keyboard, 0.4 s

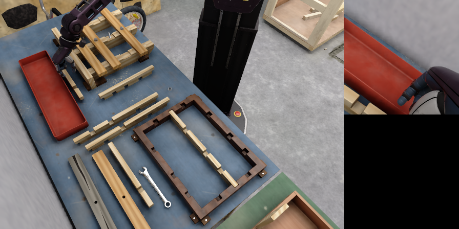R -431 795 732, 10 99 -14, -81 0 -58, 19, tips 12 17 105, 13 61 106, 5 36 63, -8 33 55, -18 33 50. Base. Camera 875, 0 84 55, 100 -1 0

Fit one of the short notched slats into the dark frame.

> d2 r1 s2 k2 l1
